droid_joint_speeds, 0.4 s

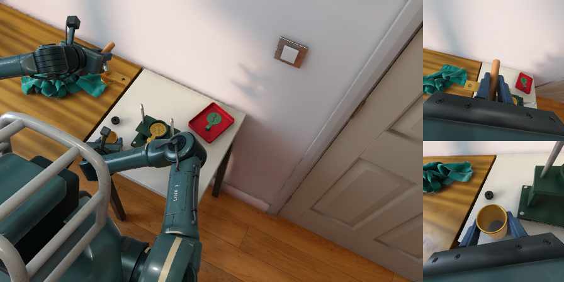R joints 85 -11 -122 92 -152 72 114, 449 144 59, 75 21 -63, 29 -96 2, 54. L joints 97 49 -78 115 -122 77 60, 552 162 362, 77 -11 -63, -14 -99 1, 17. Torso joints 412. Base. Camera -45 -272 1138, 49 8 -87, 30 -95 9

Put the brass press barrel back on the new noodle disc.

[0.12, 0.03, 0.08, 0.11, 0.10, 0.04, -0.04, 0.60, 0.00, 0.00, 0.00, 0.00, 0.00, 0.00, 0.00, 0.99, 0.001, 0.000, 0.000, 0.000]
